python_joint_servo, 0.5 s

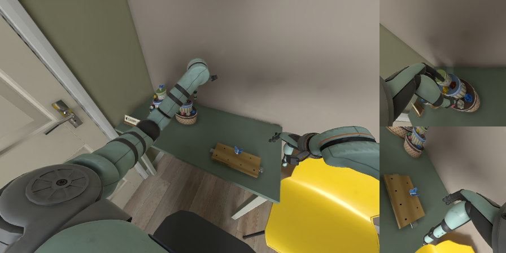R joints 74 62 -67 124 75 -78 80, 472 -114 174, 1 0 -100, 90 43 1, 81, tips 13 -11 103, 18 88 105, 3 89 106. L joints 57 28 -12 82 51 -136 116, 631 302 204, 10 1 -99, -58 -81 -7, 30, tips 13 -10 105, 13 -68 106, 6 -37 63. Torso joints 255. Base. Head 27 42. Camera 127 39 581, 59 34 -74, 45 -89 -5
right.servo_j([1.293, 1.090, -1.163, 2.157, 1.316, -1.353, 1.400])
right.gripper.move(0.081)
right.move_thumb(0.013, -0.011, 0.103)
right.move_index(0.018, 0.088, 0.105)
right.move_middle(0.003, 0.089, 0.106)
left.servo_j([1.001, 0.497, -0.218, 1.433, 0.887, -2.368, 2.019])
left.gripper.move(0.030)
left.move_thumb(0.013, -0.010, 0.105)
left.move_index(0.013, -0.068, 0.106)
left.move_middle(0.006, -0.037, 0.063)
torso.move(0.255)
base.move(0.000, 0.000, 0.000)
head.move(0.472, 0.727)

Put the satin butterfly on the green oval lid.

left.servo_j([0.874, 0.409, -0.373, 1.672, 0.912, -2.328, 1.939])
left.gripper.move(0.026)
left.move_thumb(0.013, -0.012, 0.104)
left.move_index(0.013, -0.066, 0.105)
left.move_middle(0.006, -0.037, 0.062)
head.move(0.470, 0.727)
